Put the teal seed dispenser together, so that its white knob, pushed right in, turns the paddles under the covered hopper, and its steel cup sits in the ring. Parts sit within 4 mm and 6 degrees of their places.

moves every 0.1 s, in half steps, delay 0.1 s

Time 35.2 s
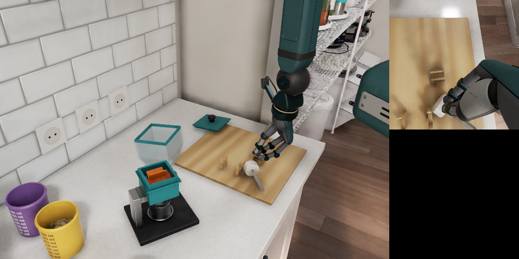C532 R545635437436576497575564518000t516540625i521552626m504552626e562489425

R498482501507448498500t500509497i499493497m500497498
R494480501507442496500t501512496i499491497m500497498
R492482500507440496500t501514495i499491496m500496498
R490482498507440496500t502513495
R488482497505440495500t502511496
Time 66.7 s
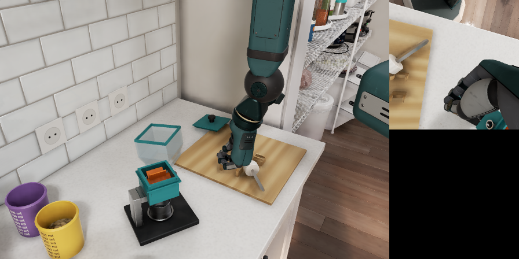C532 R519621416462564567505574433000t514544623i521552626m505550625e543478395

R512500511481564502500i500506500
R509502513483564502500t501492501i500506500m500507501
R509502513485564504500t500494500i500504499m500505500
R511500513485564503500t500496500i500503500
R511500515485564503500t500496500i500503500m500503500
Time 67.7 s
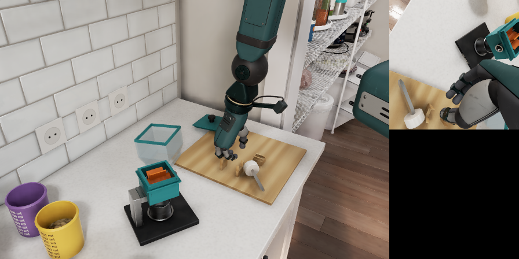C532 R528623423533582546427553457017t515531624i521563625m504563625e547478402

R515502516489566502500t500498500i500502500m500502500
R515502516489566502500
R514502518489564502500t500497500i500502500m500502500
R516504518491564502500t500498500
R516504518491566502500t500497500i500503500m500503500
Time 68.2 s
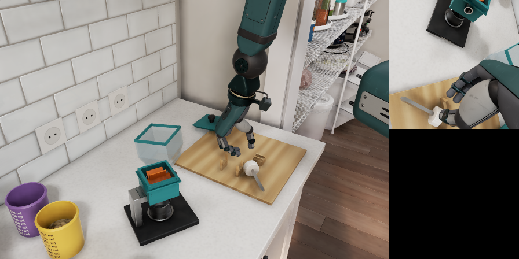C532 R532624426550586507414550507024t515527624i521566625m504566625e551479408

R518504519491566502500
R518504519491564502500t500497500i500503500m500503500
R519504517492566500500
R519502517492566500500t500497500i500502500m500502500
R520504517494566501500
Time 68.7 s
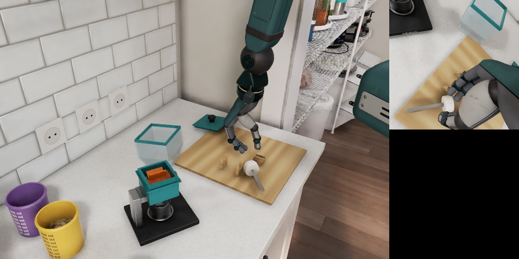C532 R537625429541586469433552553031t515524624i521570625m504570625e555480415

R521504515494564501500t500497500i500502500m500502500
R521504515494564501500m500502500
R521506515494566501500t501498500i500503500m500503500
R523506514494566501500
R524506512494566499500t500497500i500503500m500503500
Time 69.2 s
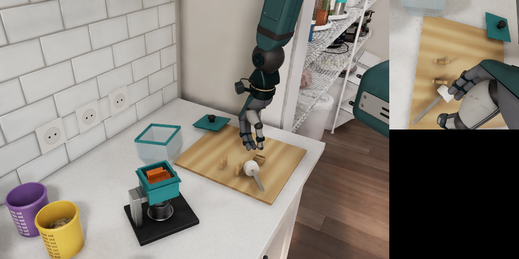C532 R541626433514583446475556579037t515521624i521573625m504573625e560481420

R522506511494566499500
R522506511496566499500t500497500i500502500m500502500
R522508511496566499500
R520508511496566499500t500497500i500503500m500502500
R518508511495564497500i500502500m500502500
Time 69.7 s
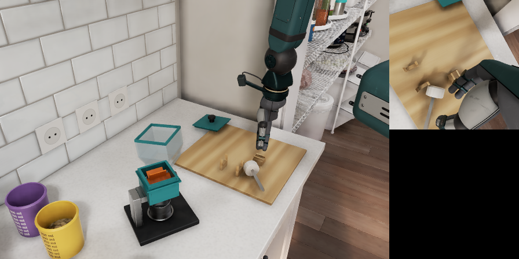C532 R546628436479580445527559576043t515518624i521576625m504576625e565483425

R518510509495564497500t500497500i500503500m500503500
R519512507497566497500
R517514506497566495500t500497500i500503500m500503500
R512518503497566495500
R504520501497564495500t500497500i500502500m500502500
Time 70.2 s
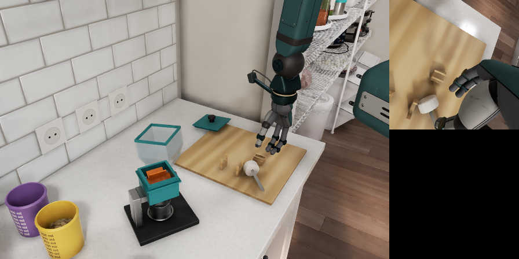C532 R550631439452580464567560543051t515514624i521580625m504580625e567485427

R499518498497552495500
R497514497497538495500m500501500
R496506499499522498500
hold
hold
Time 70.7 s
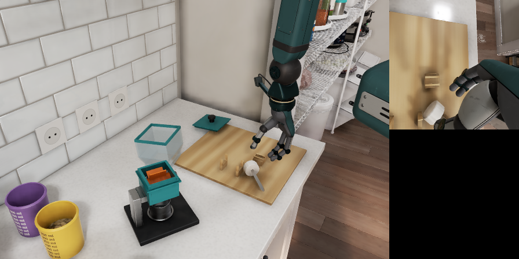C532 R549635439445581482580558514054t515512624i521581625m504582625e565488428

R490512498497496497500
R478524497493494494500
R470534495493494494500
R471538493495496495500
R477534492
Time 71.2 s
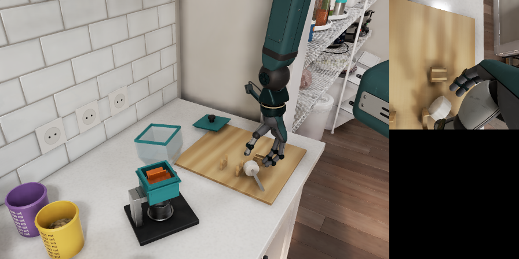C532 R544640438448582476582556515055t515512624i521581625m504582625e562493427

R485524492t500505500i500496500m500496500
R493514496i500497500m500498500
R500508500t500505500i500496500m500496500
Rt500504500i500495500m500495500
R502502500t500504500i500495500m500495500
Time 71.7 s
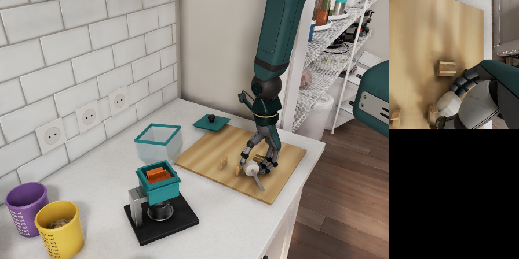C532 R542645437449582476582555515046t515516624i521577625m504578625e558500426

Ri500495500m500495500
R500502500t500504500i500495500m500495500
Ri500495500m500495500
Rt500501500i500499500m500499500
Rt501507499i500497499m500498499
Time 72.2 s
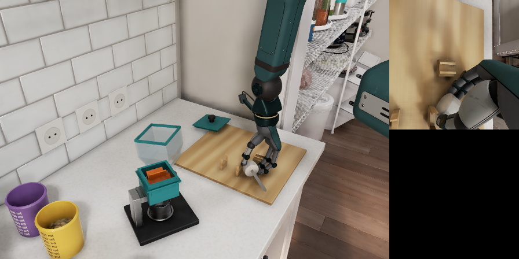C532 R542646437449582476582555515038t515519624i521572626m504573626e558500427

Rt501512498i499494498m500497498
Rt501513497i499493498m500496498
Rt501513498i500492499m500495499
R500496500
R500480500
R500462500i499491498m500494499
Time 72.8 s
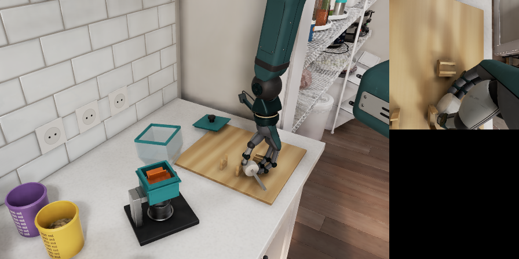C532 R542645437449582476582555515036t515521624i522571626m504573626e558500426

R502456500
R502458500
R502474500
R500490500
hold
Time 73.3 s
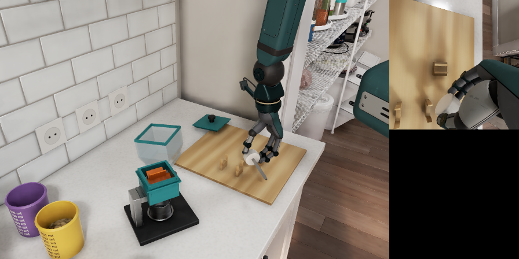C532 R542636437449582476582555515035t515521624i521571625m504572626e560491425

hold
R498498500500484502500
R495496497499466504500
R491492496499454506500
R487492495498444508500
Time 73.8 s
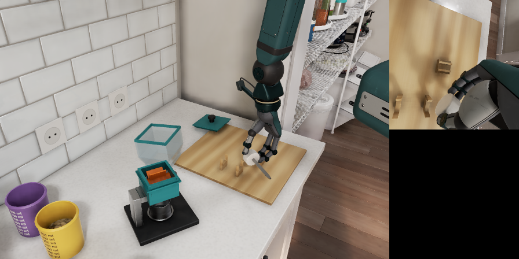C532 R541635436452581467577557528035t515521624i521571625m504572626e560490424

R487492495500440508500
R487490493500440508500
R485490492500440508500
R485492492501438506500
R485492492501438506500
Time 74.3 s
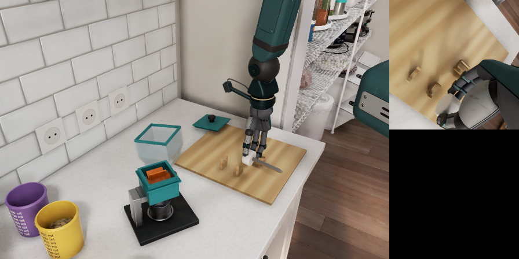C532 R538633433472578444546562564035t515521624i521571625m504572626e559489423

R485492492501440506500
R485492492501440506500
R486492490501440506500
R486492488501440504500
R486492488501440504500
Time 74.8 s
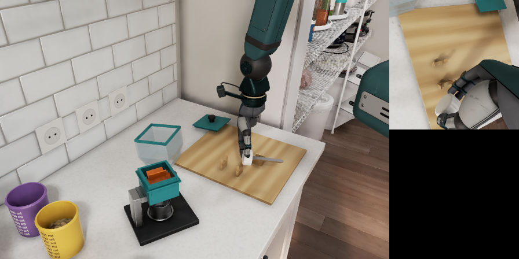C532 R535631430503578437500563578035t515521624i521571625m504572626e556488420

R484490488501438504500
R484490488501438504500
R484492488501440504500
R486492488503440505500
R487492487503440503500
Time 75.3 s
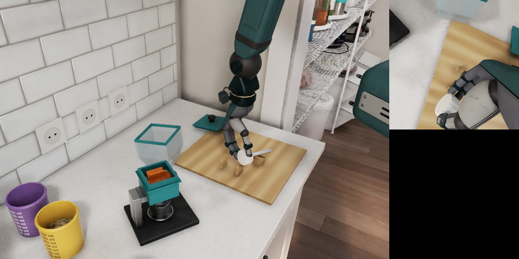C532 R532629427534580450455560566035t515521624i521571625m504572626e553487416

R487492485501440502500
R487494485503438503500t500513497i500492498
R487494485503438503500
R487492485503440503500
R488492483504440501500
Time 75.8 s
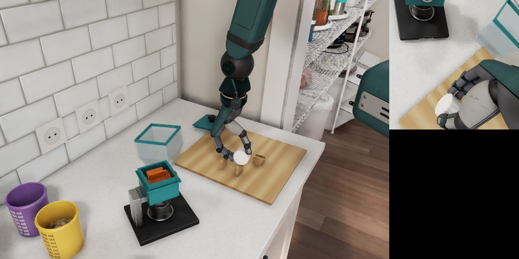C532 R529627424553582480424557531035t515521624i521571625m504572626e549485411

R490494483504440501500
R490494483504440501500
R490494483504440501500
R492494484506440501500
R492494484506438501500
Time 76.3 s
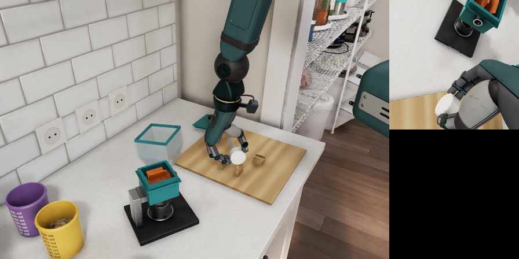C532 R526625421554583515418556487035t514521624i521571625m504572626e546483405

R491494486506438501500
R491496486506440501500
R494496484506440501500
R494496484506440499500
R493498486506440499500
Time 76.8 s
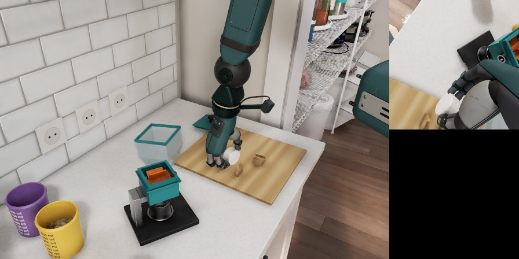C532 R523624418537582544435557450035t514521624i521571625m504572626e544480399

R493498488508440502500
R493498488508440502500
R493498488508440500500
R495500488510438500500
R494502490510440500500
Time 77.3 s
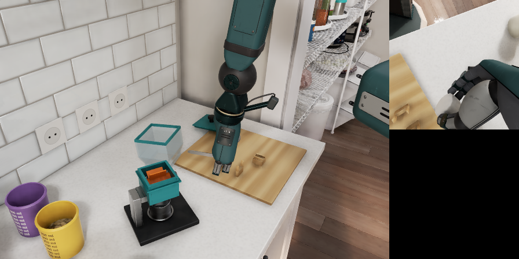C532 R520623415501577564475562426035t514521624i521571625m504572626e542479395

R494502490510440500500
R492504490510440500500
R492506492511442498500
R493506494510450500500
R497504497508462500500
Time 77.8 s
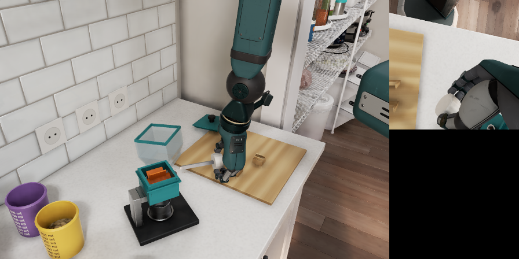C532 R516624413465570562517570430035t514521624i521571625m504572626e541480393

R498500500504478499500
hold
R500500500
hold
hold
R497500497501500502500
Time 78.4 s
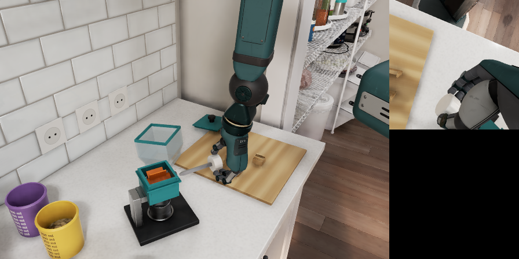C532 R515625412457569559526572435035t514521624i521571625m504572626e540481393

R491500496501500504500
R483500492
R478500489
R478500489
R480500489498500500500
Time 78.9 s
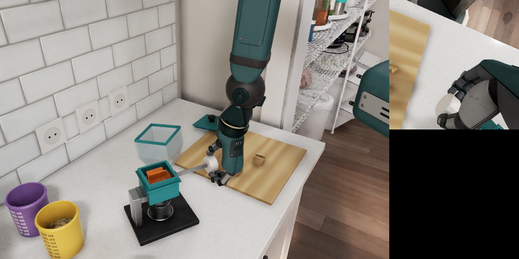C532 R512625411456568559525572436035t514521624i521571625m504572626e539481391

R480498489
R482498489
hold
hold
R500500500
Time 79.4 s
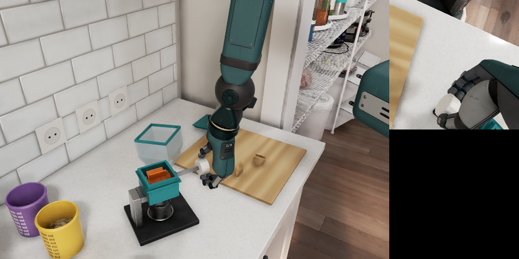C532 R507625408456568558525572435035t514521624i521571625m504572626e538482388

hold
R499500498
R487500493
R472500487500500502500
R463500481
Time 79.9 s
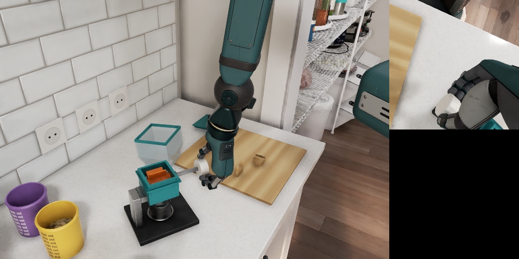C532 R506625408456568558525572435035t514521624i521571625m504572626e538482388

R460498480498500501500
R463498481
R469500484498500500500
R476500488
R484500490
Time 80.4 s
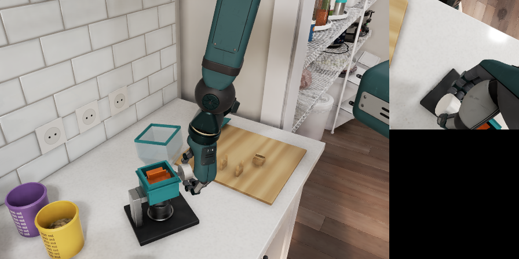C532 R496625403455569557525571434035t514521624i521571625m504572626e536484383

R491500494
hold
hold
Rt501510498i500495499m500496498
Rt500503500i500498500m500499500
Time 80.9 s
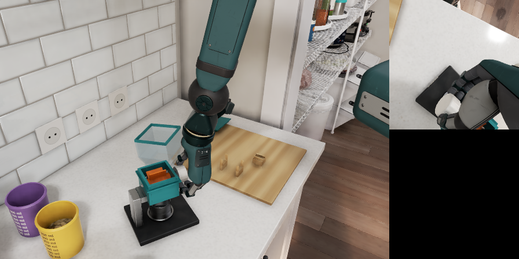C532 R494625402455569557525571434035t514521624i521570625m504572626e535484382

Rt500499500i500501500m500501500
Rt500497500i500503500m500503500
Rt500495500i500505500m500505500
Rt500493500i500508500m500508500
R500500500t500496500m500506500
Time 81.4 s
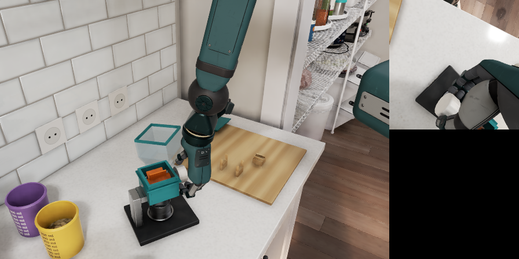C532 R494625402455569557525571434044t515516624i521575625m504576626e535484382

hold
Ri500501500
Rm501500500
Rt501497500i500503500m501502499
hold
R506498501m500502500
R520492501t500499500
R537484501
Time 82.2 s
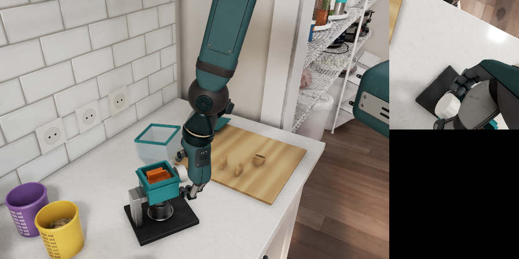C532 R494625402455569557525571434056t515511624i521582625m504582625e535484382

R547480501
R547480501
R531488501
hold
hold
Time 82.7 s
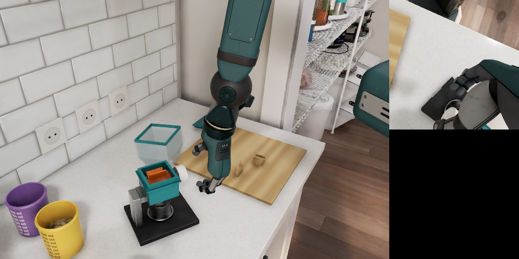C532 R505620402455569557525571434057t515511624i521583625m504583625e538478383

hold
R514484503499506498500t500502500i500499500
R523468508497514497500t500501500
R513446522495524495500t500508500i500495500m500497500
R495428538494532492500t500505500m500495500
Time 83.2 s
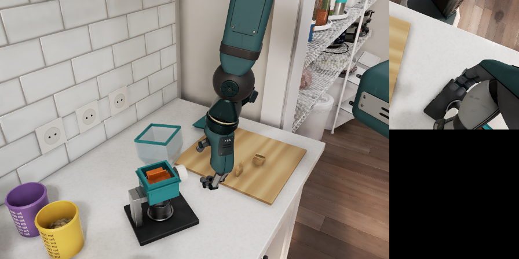C532 R507617402459570559522570432056t515512624i521582625m504583625e541474383

R464420553492538492500i500496500m500495500
R439424563492540490500t500507499i500495499m500497499
R422432566492540490500t500503500i500497500m500496500
R414436568492540490500t500507499i500495499m500497499
R412442565492538490500t500501500i500497500m500496500
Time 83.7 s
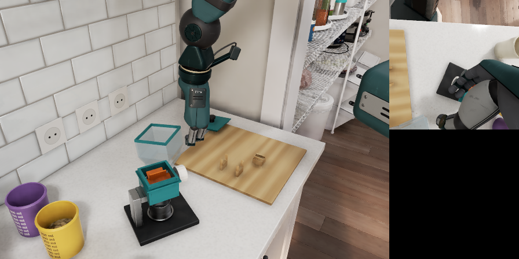C532 R497598416486577563502564423041t515520624i521575625m504577625e547467387

R412446565494538490500t500504500i500497500m500499500
R413450561494536490500t501513498i500492499m500495499
R418456556496532491500t500502501i500497501m500496501
R436466544498524493500m500496501
R456476530499516496500t499498501i500501501m500501501
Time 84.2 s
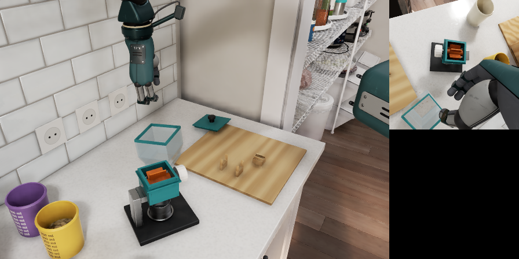C532 R475583433516580558482560422025t516529623i521568624m504571625e540483394

R478488515500508500500t499498500m500498500
R493496504
hold
R500500498500500500500
hold
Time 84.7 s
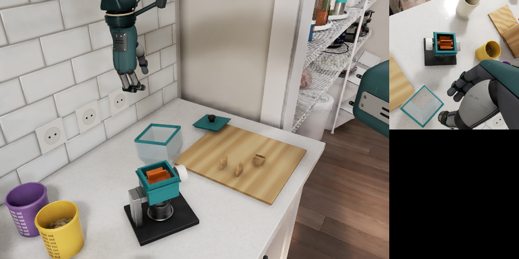C532 R469580437521580556477560423029t515525624i521569626m504569626e537492396

hold
R500500500
R500506500e500506500
R500518500e500518500
R500530500e500530500
R500538500e500538500
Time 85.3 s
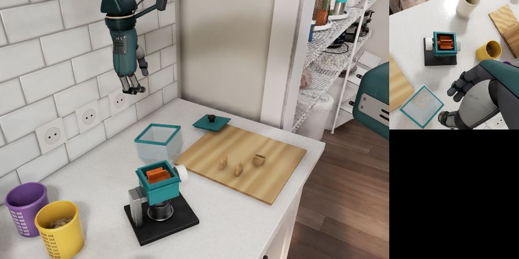C532 R469582437522580556477560423029t515525624i521569626m504569625e537494396

R500548500e500544500
R502548500e500544500
R502544500e500544500
R500544500e500544500
R500544500e500544500
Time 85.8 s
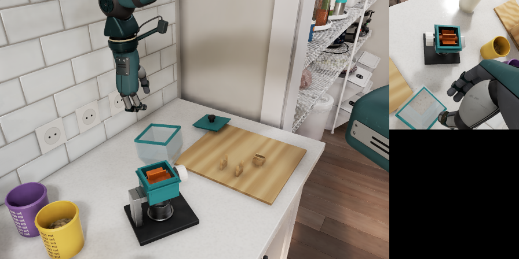C532 R469594437522580556477560423029t515525624i521569626m504569625e537505396

R500542500e500542500
R500540500e500542500
R500540500e500542500
R502540500e500540500
R502540500e500540500
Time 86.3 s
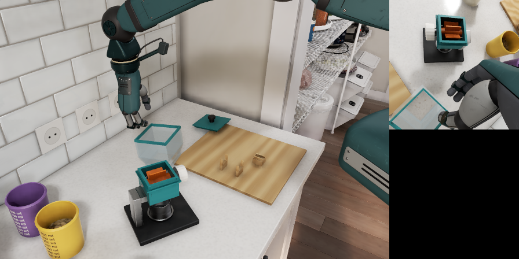C532 R469606437522580556477560423029t515525624i521569626m504569625e537517396

R500542500e500542500
R500538500e500540500
R500540500e500540500
R500540500e500540500
R500534500e500536500
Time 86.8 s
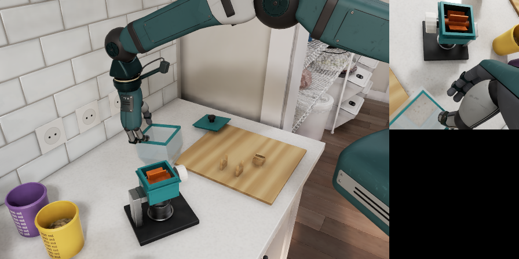C532 R469617437522580556477560423029t515525624i521569626m504569625e537528396

R500522500e502528499
R502510500e502516499
hold
hold
hold
